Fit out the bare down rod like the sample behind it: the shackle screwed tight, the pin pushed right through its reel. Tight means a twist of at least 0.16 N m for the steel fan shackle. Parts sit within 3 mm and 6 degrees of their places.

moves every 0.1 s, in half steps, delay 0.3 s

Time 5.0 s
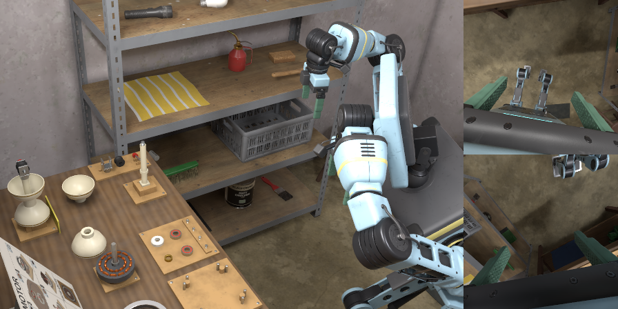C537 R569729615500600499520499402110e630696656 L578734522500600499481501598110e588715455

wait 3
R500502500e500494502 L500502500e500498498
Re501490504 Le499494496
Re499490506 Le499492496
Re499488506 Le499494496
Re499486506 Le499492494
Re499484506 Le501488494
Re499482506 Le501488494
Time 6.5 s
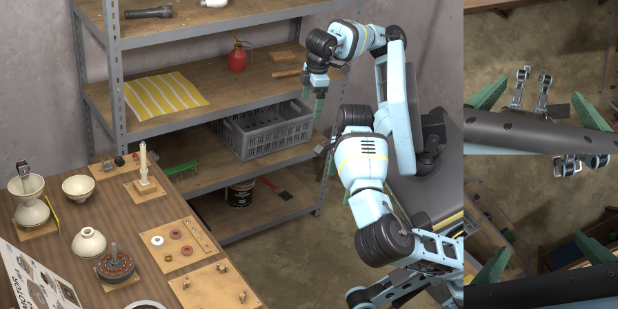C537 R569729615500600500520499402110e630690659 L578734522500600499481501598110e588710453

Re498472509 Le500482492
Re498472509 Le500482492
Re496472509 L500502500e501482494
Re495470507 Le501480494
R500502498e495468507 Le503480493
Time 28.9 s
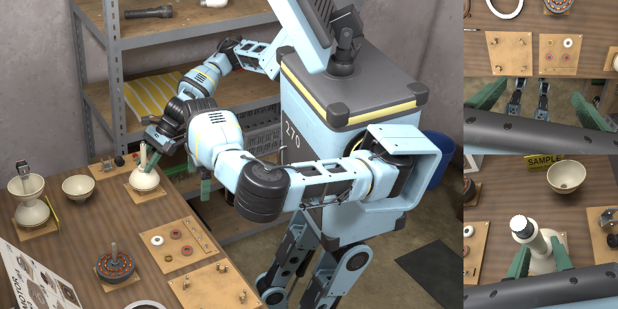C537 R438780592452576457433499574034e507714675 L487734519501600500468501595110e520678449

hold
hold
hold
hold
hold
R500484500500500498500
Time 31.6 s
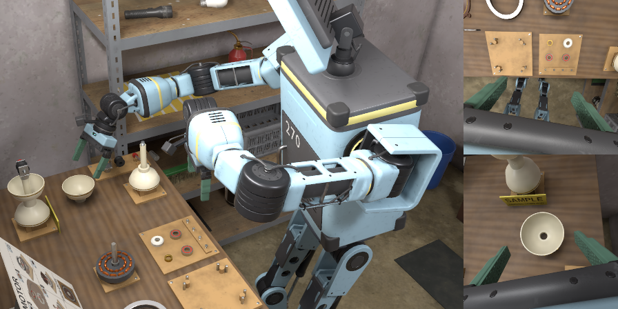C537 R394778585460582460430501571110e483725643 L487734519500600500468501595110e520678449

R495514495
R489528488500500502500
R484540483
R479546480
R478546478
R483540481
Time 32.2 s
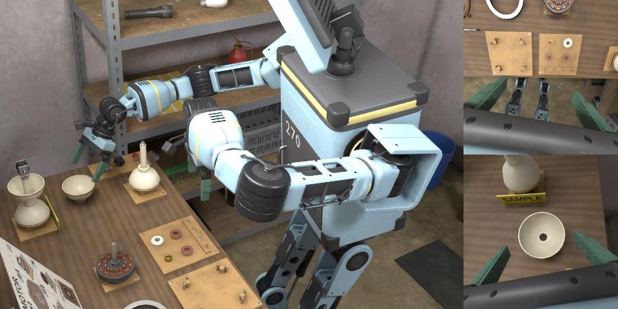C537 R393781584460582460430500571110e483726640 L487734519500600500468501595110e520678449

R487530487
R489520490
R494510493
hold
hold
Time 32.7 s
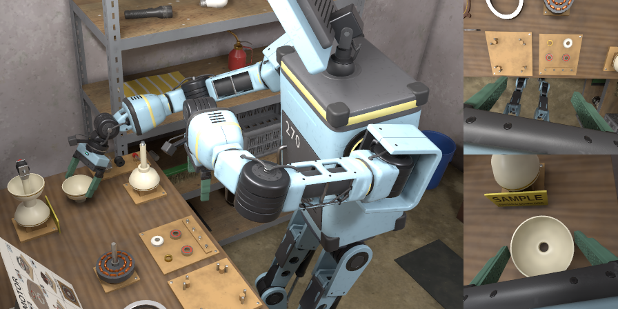C537 R387792579459582460430500571110e480730628 L487734519500600500468501595110e520678449

hold
hold
R500502502498500500460
R500500502498500500460
R500500500500500500460
R500500498500500500460
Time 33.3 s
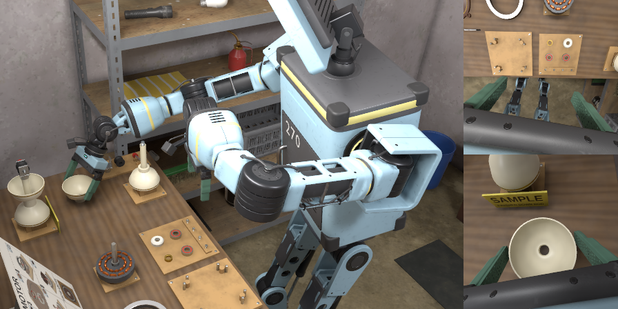C537 R387793578459582460430500571110e479730626 L487734519500600500468501595110e520678449

R500498500500500500490
R500480502500500500490
R502460501500500500490
R509434504500502500500
R520414507500506500500
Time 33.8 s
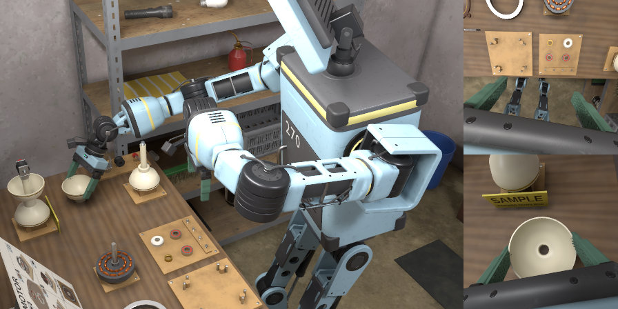C537 R387793579459582460430500571095e479730626 L487734519500600500468501595110e520678449

R536394514500510502500
R549386517500512500500
R556382518500512500500
R556382518500512500500
R556382518500512500500
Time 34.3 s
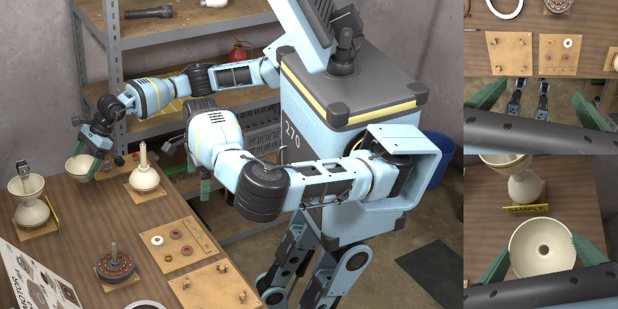C537 R393771581456582462434499575095e481724640 L487734519500600500468500595110e520678449

R558390519500512498500
R569410523500514498500
R582432526500514498500
R597466528500512500500
R604492531500512500500
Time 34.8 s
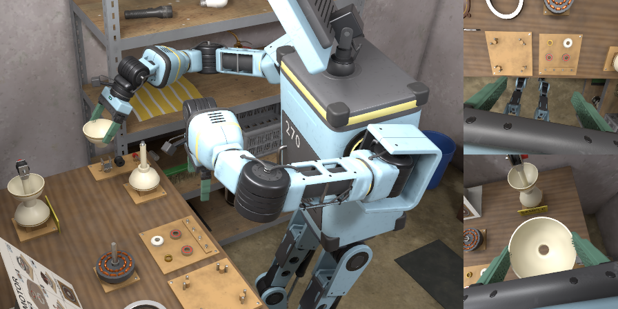C537 R409741586452581468443499582095e487712657 L487734519501600500468500595110e520678449

R590512526500508498500
R566522519500506498500
R535530510
R513530503
R504520499
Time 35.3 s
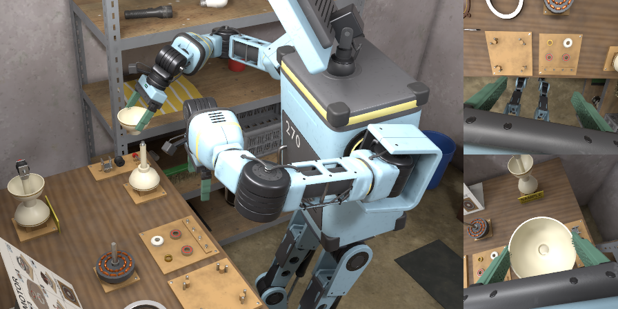C537 R434736593449582473452499588095e499705672 L487734519500600500468500595110e520678449

hold
hold
hold
R503508495
R504516491
R504520493
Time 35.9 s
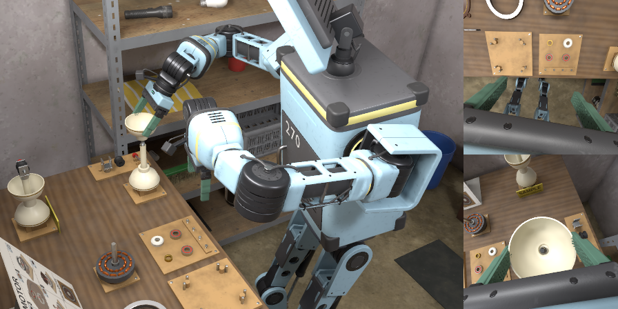C537 R437741593449582473453500588095e503704675 L487734519500600500468501595110e520678449

R501522498
R500522500
R500524502
R500532500
R500542500
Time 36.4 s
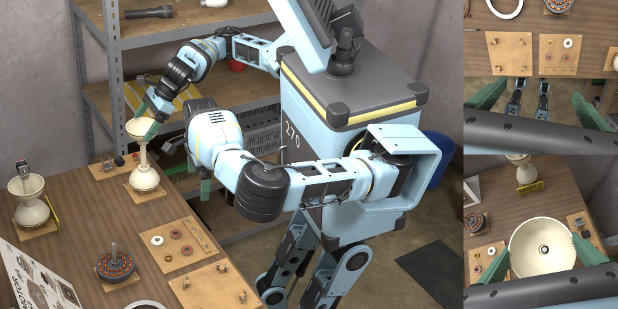C537 R438745592449582473453500588095e502706674 L487734519500600500468501595110e520678449

R500556500e502510500
R500564500e501512498
R500560500
R502552500
R500538500
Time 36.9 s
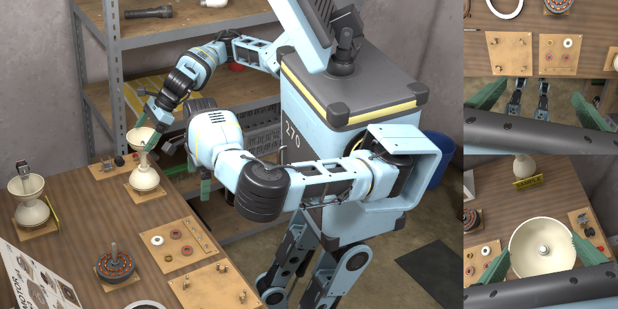C537 R438756592449582473453500588095e503708674 L487734519500600500468501595110e520678449

R500524500
R500512500
hold
hold
R500502500500500500515
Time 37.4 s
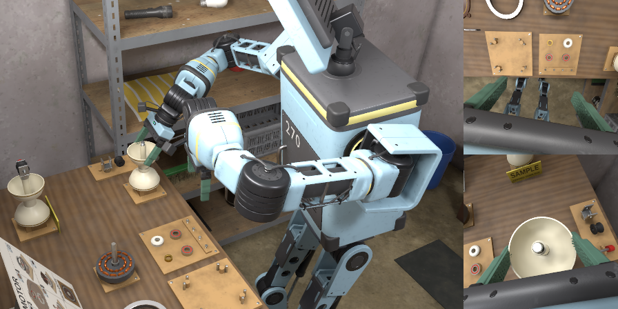C537 R438768592449582473453500588095e503712673 L487734519500600500468501595110e520678449

hold
R500500500
hold
hold
hold
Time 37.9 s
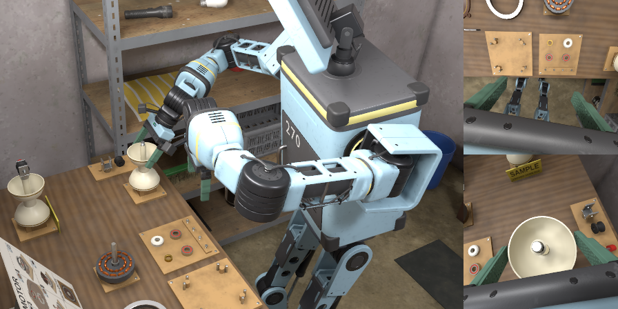C537 R438769592449582473453500588110e503712673 L487734519500600500468501595110e520678449

R507484504
R514466509
R526448514
R533436519500498500460
R527430526503488497460
R511434530508476492460
R480448529512462489460
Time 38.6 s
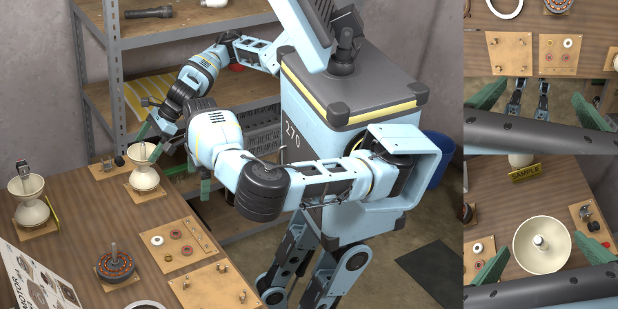C537 R441762594449582473453500588110e505708676 L487734519500600500468501595110e520678449

R452462524515452486472
R437476521517446484500
R431486523519440485500
R432500525521434487500
R430524527526428490500
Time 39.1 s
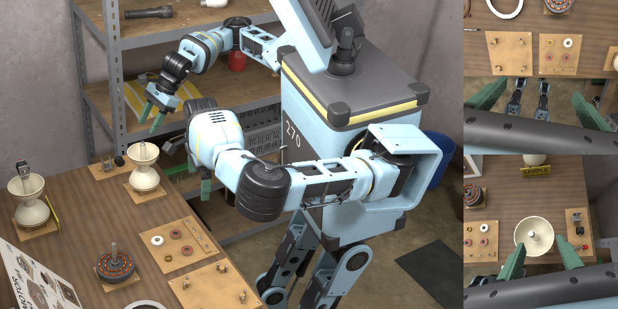C537 R440746601463587469432497573047e508699679 L487734519500600500468501595110e520678449

R430552527529424493500
R433578528531422499500
R433592530532422503500
R435600530532424503500
R442596526529434501500
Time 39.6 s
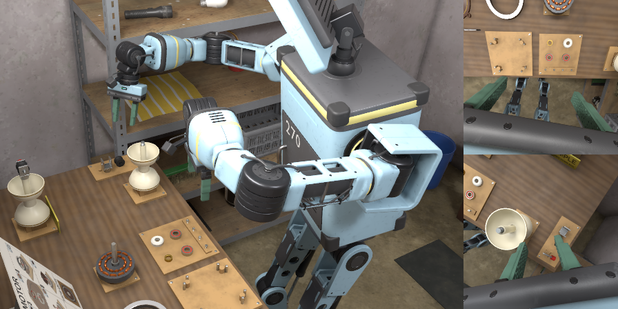C537 R421750608492596474402497517046e490708662 L487734519500600499468501595110e520678450

R458588520523452503500
R475578514515472503500
R488560509507488504500
R497540503503496503500
R499520502
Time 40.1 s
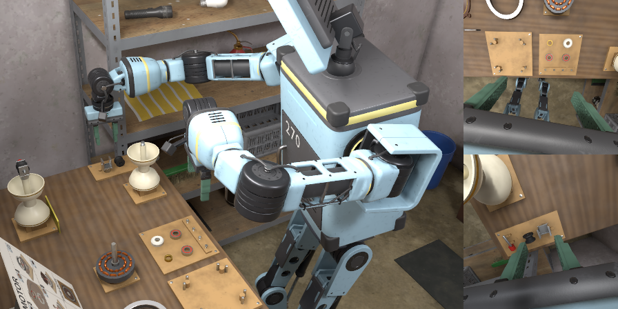C537 R405774615501600496410500456046e477714640 L487734519500600500468501595110e520678450

hold
hold
R500500500
R500504500
R500518500500498500500
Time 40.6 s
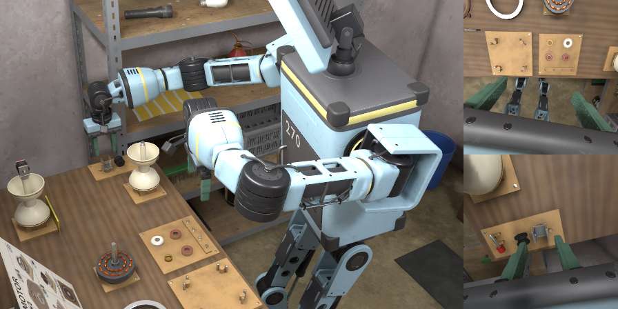C537 R403783616500600500413500450046e477717636 L487734519500600500468501595110e520678450

R500534500
R502546500502498500500
R500550500
R500542500
R500526500
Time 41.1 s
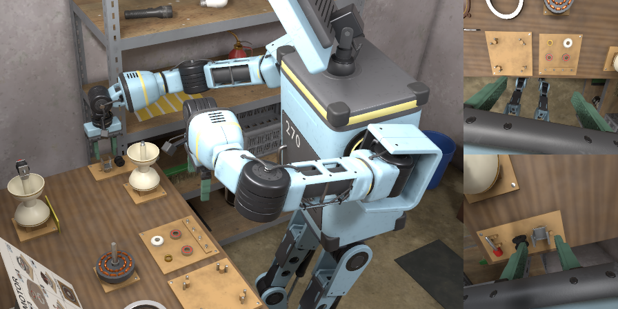C537 R403788616500600500414500450046e477718635 L487734519500600500468501595110e520678449

R500512500
hold
hold
R501500498500500500460
R502500500500500500460
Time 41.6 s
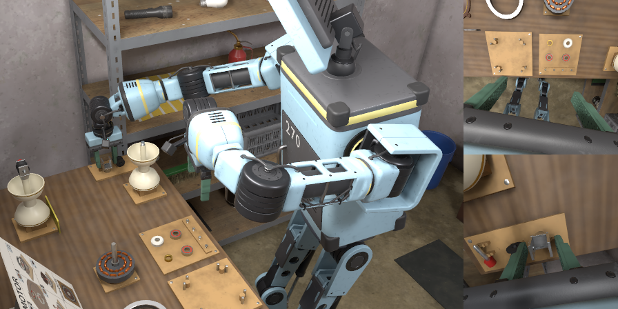C537 R403796616500600501414500449046e476721630 L487734519500600500468501595110e520678449

R500500500500500500460
R500500500500500500468
hold
R498488500
R498470500
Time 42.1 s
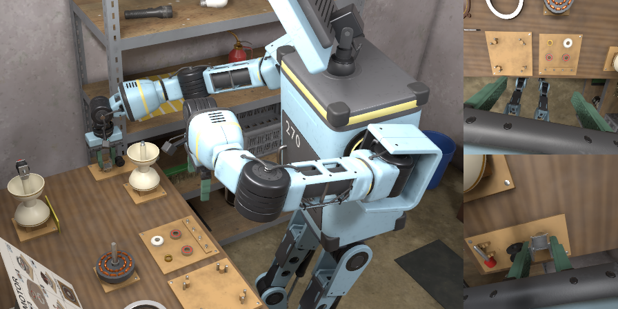C537 R403796616500600501414500449032e477722630 L487734519500600500468501595110e520678449

R501442498500494500500
R509418494500482500500
R520396487498462500500
R532384478498440499500
R539378472500428498500
R540378470500424498500
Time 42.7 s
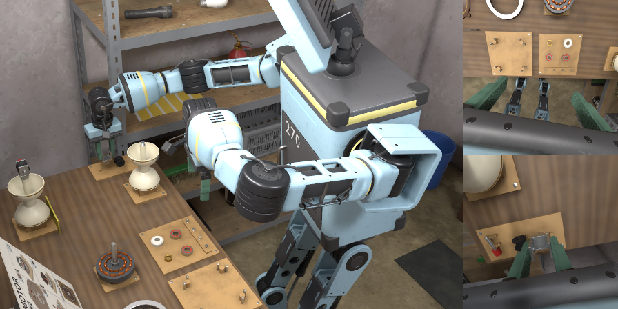C537 R404785615500600501417500444032e477717637 L487734519500600500468501595110e520678449

R542380469500422498500
R544382469500420498500
R556404460500422498500
R570438448500422498500
R575474445500428500500
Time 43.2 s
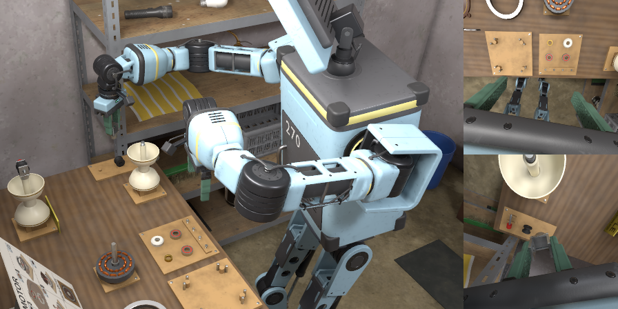C537 R415753608500600500468500405032e479705649 L487734519501600500468501595110e520678449

R574500447500440500500
R556516460500458498500
R528524479500478498500
R508522492
hold
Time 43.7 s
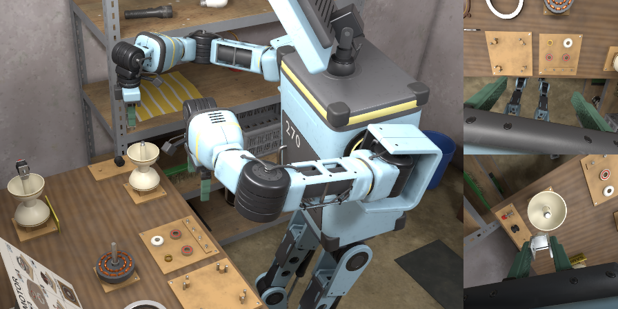C537 R433739595499600500534501406032e481701652 L487734519501600500468501595110e520678449

hold
R502500500
R511508502
R515514505
R514516505
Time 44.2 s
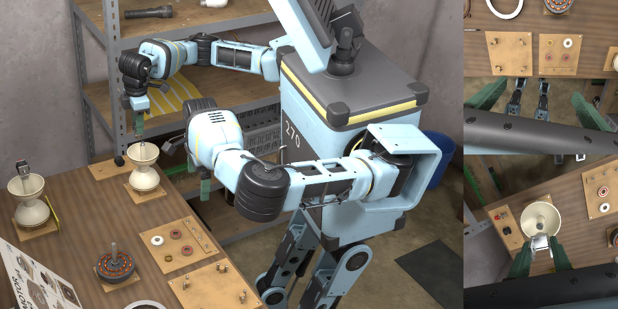C537 R437743593500600500543500410032e482703653 L487734519500600500468501595110e520678449

R509516502
R504514501
R502512500
R500512500
R500512500
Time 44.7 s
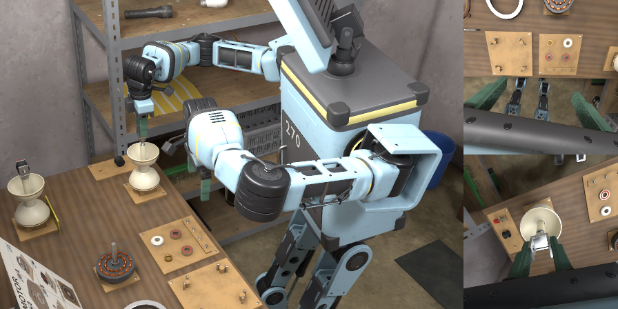C537 R439747593500600500543500410032e483704655 L487734519500600500468501595110e520678449

R500508500
hold
hold
hold
R500500500
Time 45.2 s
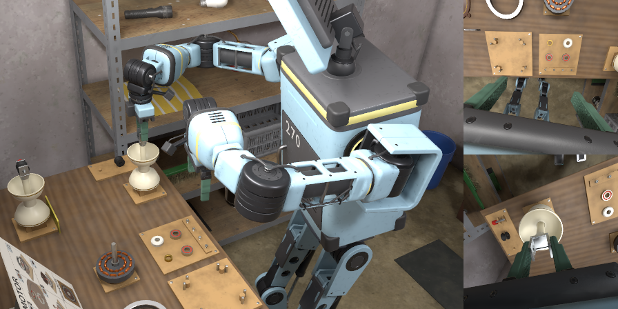C537 R440750593500600500543500410032e484705655 L487734519500600500468501595110e520678449

R500502500500504500500
R500504500500524500500
R500504500500546500500
R500504500500564500500
R500504500500574500500
R500504500500580500500
R500502500500582500500
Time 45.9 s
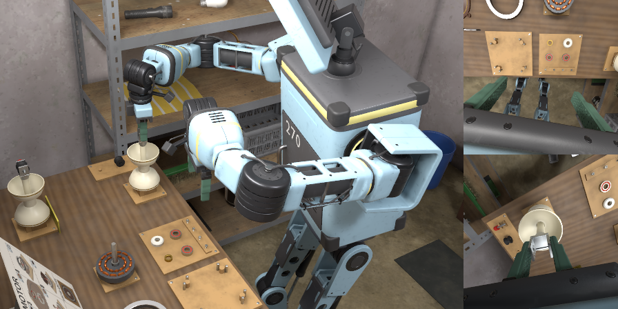C537 R440750593500600500526500403032e484706655 L487734519500600500468501595110e520678450

R500502500500582500500
R500502500500580500500
R500502500500580500500
R502502500500580500500
R502502500500580500500
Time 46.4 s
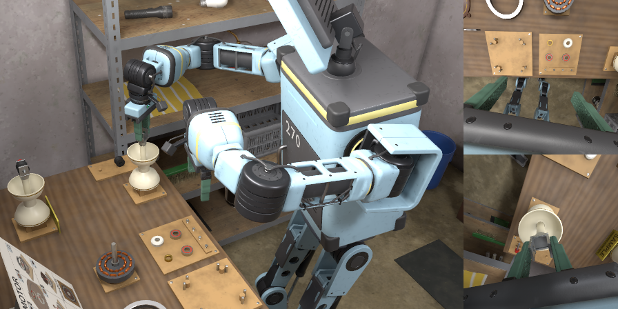C537 R440750593500600500454500411032e484707655 L487734519500600500468501595110e520678449

R500502500500580500500
R500502500500580500500
R500502500500580500500
R500502500500580500500
R500502500500582500500
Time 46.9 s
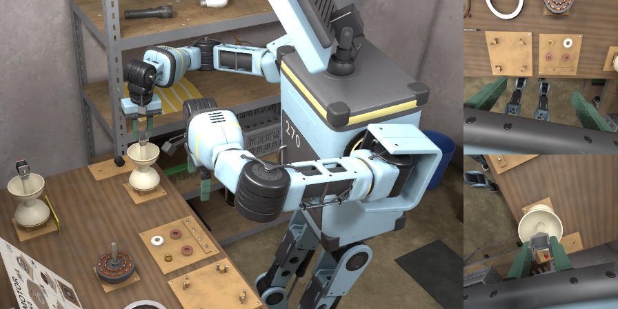C537 R440750593500600500406500466032e484708655 L487734519500600500468501595110e520678449

R500502500500582500500
R502502500498580500500
R502502500498580500500
R500502500500582500500
R500502500500572500500
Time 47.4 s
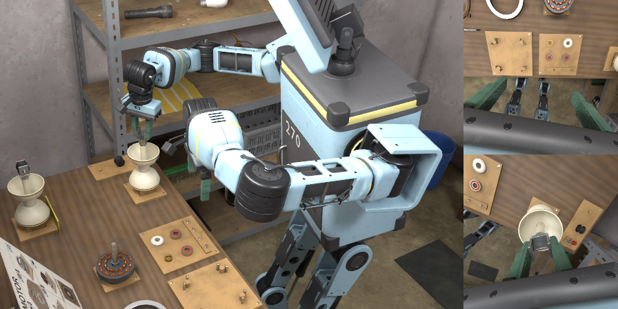C537 R440750593500600500409500541032e484710654 L487734519500600500468501595110e520678449

R500502500500542500500
R500502500500514500500
hold
hold
R500500500500500500500
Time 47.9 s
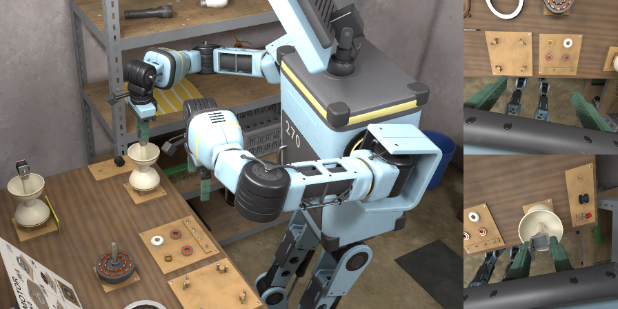C537 R440750593500600500451500587032e484711654 L487734519500600500468501595110e520678449

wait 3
R500500500500492500516
R500502500500478500500
R500502500500450500500
R500502500500422500500
R500500500500404498500
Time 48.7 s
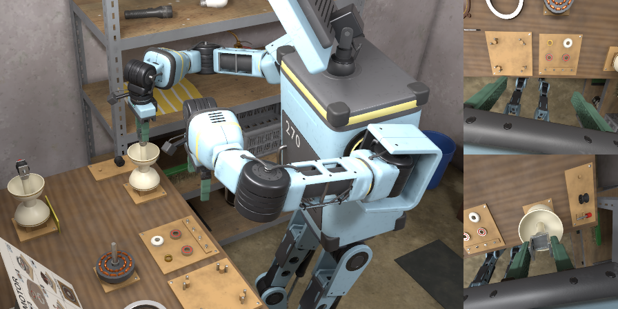C537 R440750593500600500448500586042e484711654 L487734519500600500468501595110e520678449

R500500500500396498500
R500500500500392500500
R500500500500392500500
R500500500500390500500
R500500500500392500500
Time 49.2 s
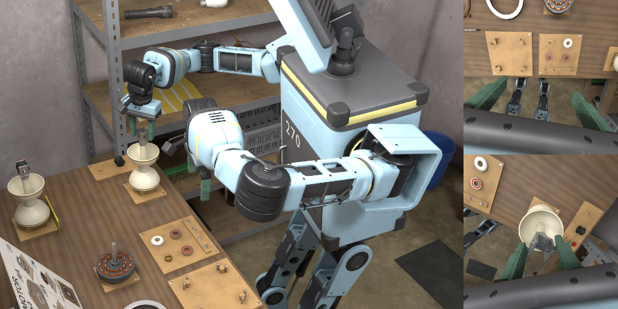C537 R440750593500600500402500522048e484710654 L487734519500600500468501595110e520678449

R500500500500392500500
R500500500500392500500
R500500500502392500500
R500500500502392500500
R500500500500392500500
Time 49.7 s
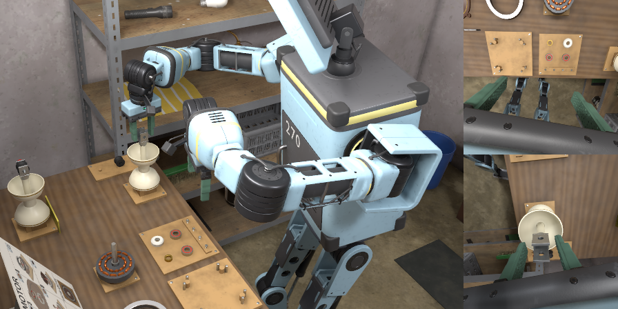C537 R440750593500600499431500428048e484708655 L487734519500600500468501595110e520678449

R500500500500392500500
R500500500500392500500
R500500500500400500460
R500500500502446500460
R500500500502498500460
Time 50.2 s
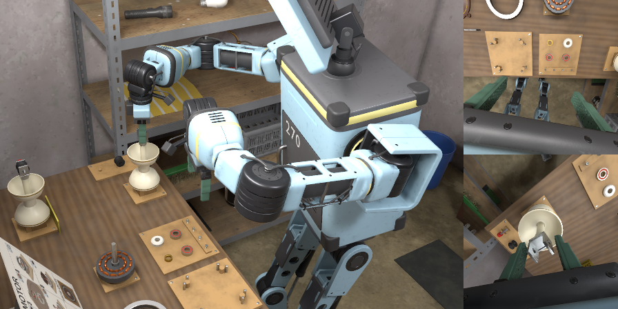C537 R440750593500600500526500403048e484707655 L487734519500600500468501595110e520678449

R500500500500546500467
R500500500498578500500
R500500500498596500500
R500500500500606500500
R500500498500608500500
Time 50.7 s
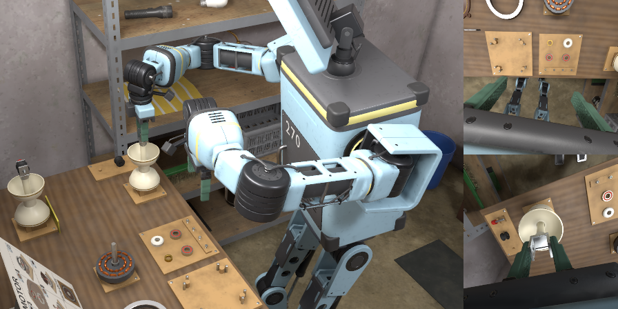C537 R440750593500600500536500407032e484707655 L487734519500600500468501595110e520678449

R502500500500608500500
R502500500498608500500
R500500500498608500500
R500500500498608500500
R500500500498608500500e500500500
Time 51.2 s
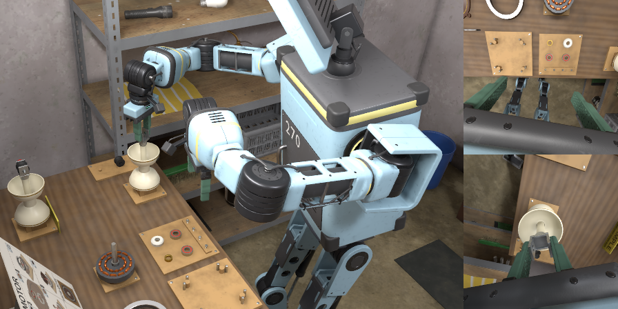C537 R440750593500600500442500419032e484708654 L487734519500600500468501595110e520678449

R500500500500608500500
R500500500500610500500
R500500500498608500500
R500500500498608500500
R500500500500608500500
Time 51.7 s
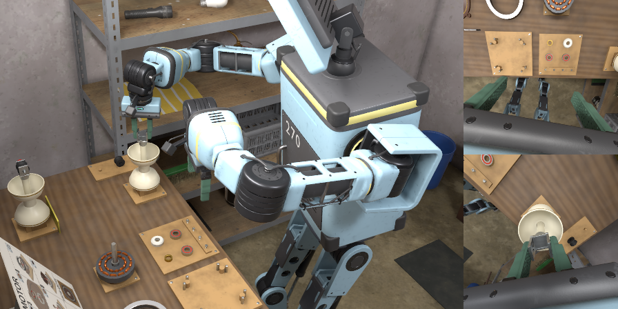C537 R440750593500600500400500507032e484710654 L487734519500600500468501595110e520678449

R500500498500598500516
R501500498500554500500
R502500500500502500500
R500500502500456500500
R498500500500422500500
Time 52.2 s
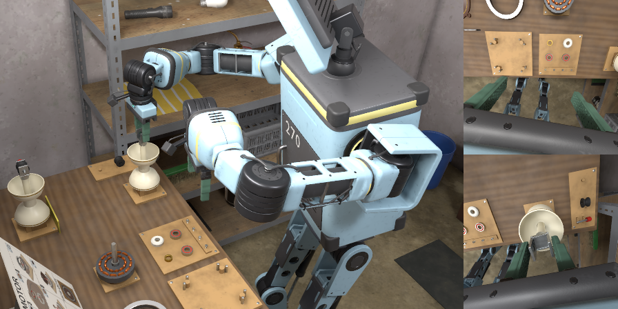C537 R440750593500600500447501585044e484712654 L487734519500600500468501595110e520678449

R500500500500402500500
R500500500500392500500
R500500500500388500500
R500500500500390500500
R500500500500390500500
